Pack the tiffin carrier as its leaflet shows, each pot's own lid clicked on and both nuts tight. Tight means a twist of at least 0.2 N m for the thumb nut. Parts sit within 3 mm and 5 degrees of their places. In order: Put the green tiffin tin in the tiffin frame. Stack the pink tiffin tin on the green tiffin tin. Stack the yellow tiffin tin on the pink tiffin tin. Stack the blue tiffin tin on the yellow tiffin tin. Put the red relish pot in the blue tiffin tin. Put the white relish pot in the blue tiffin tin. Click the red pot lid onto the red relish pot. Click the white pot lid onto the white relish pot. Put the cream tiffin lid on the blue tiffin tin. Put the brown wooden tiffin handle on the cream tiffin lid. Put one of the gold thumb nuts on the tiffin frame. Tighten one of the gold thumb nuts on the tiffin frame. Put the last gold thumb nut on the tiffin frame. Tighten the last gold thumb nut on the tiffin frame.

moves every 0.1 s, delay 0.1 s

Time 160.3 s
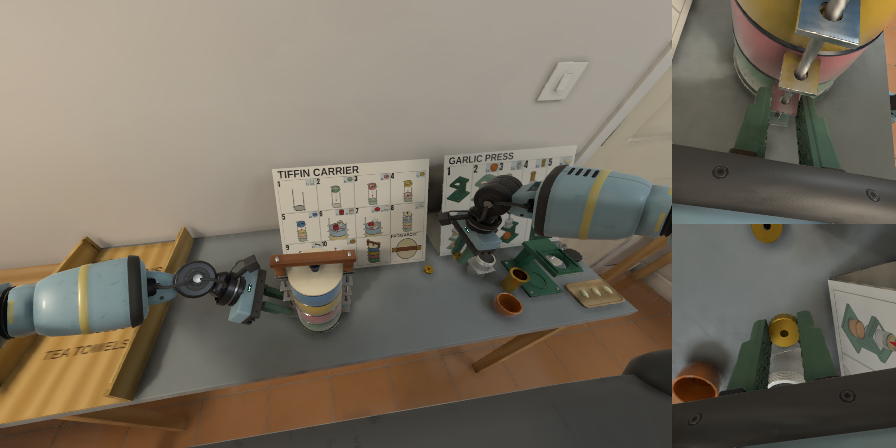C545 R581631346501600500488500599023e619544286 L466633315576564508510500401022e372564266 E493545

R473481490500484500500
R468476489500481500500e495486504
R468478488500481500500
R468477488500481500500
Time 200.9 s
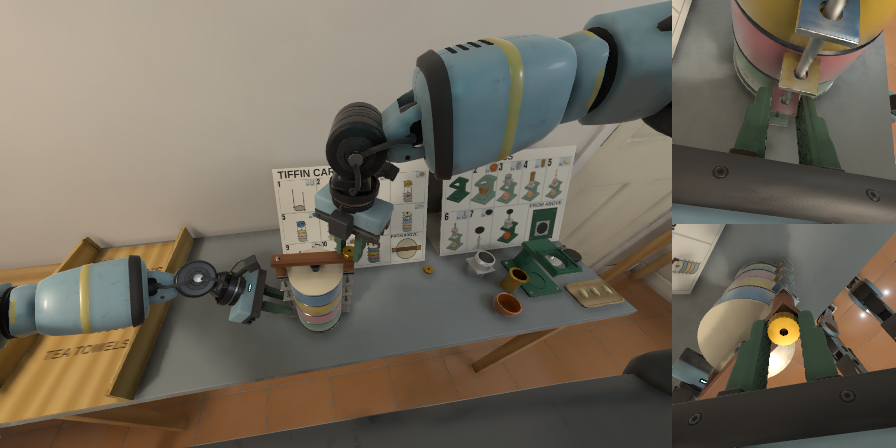C545 R501587317500600500578500438025e573509301 L466633315576564508510500400022e372564267 E493545

hold
hold
hold
R500500500500522500500
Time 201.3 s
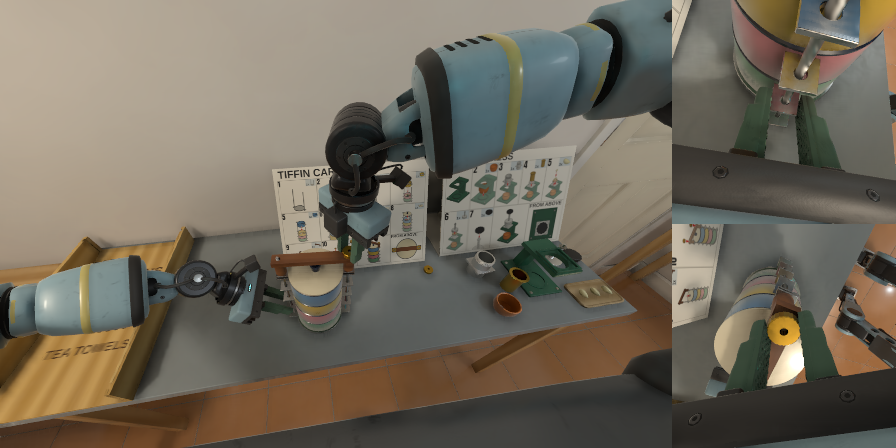C545 R501587317500600500565500424025e572507301 L466633315576564508510500400022e372564267 E493545

R500500500500541500500e494488494
R500500500500530500500
R500499500499511500500
hold
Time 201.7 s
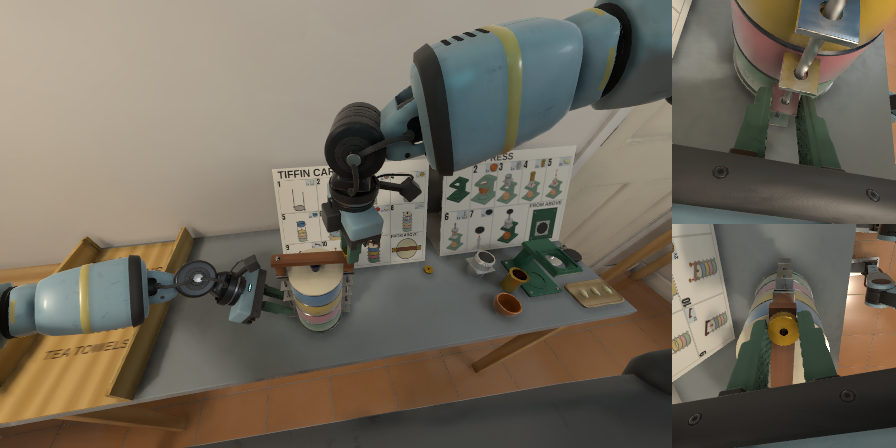C545 R501587317500600500531500405023e571504299 L467633315576565508510500400022e372564267 E493545

hold
R501500500500501500513
hold
R500500500500500500500
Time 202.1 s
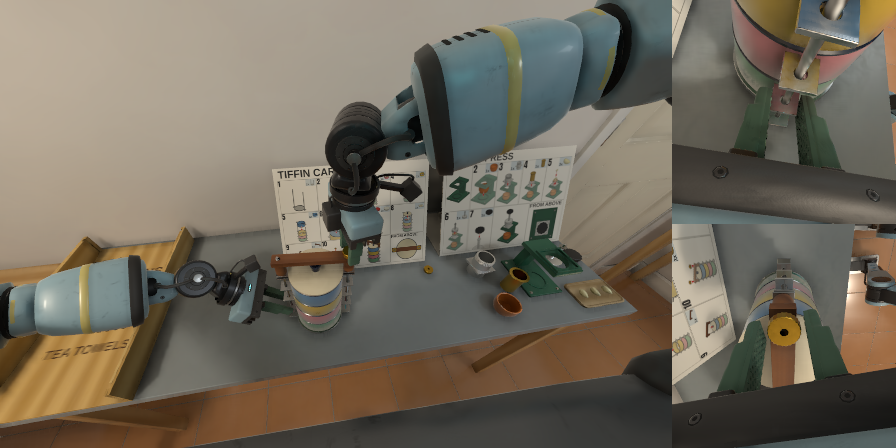C545 R501587317500600500530500405033e571504299 L467633315576565508510500400022e372564267 E493545

hold
R500498500
R500487499
R502478501500499500500
R514488507500494500500
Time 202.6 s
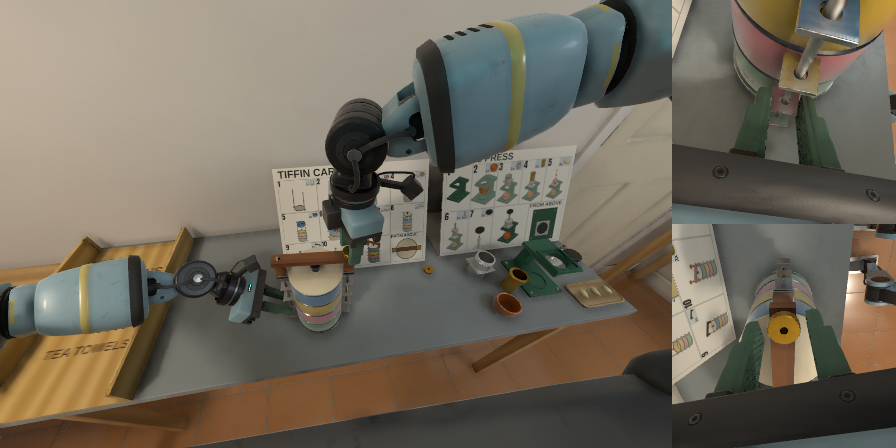C545 R501586317500600500530500405036e571503298 L467633315576565508510500400022e372564267 E493545

R528505513500489500500
R537519517500486500500
R539527518500485500500e529518501
R538530517500484500500
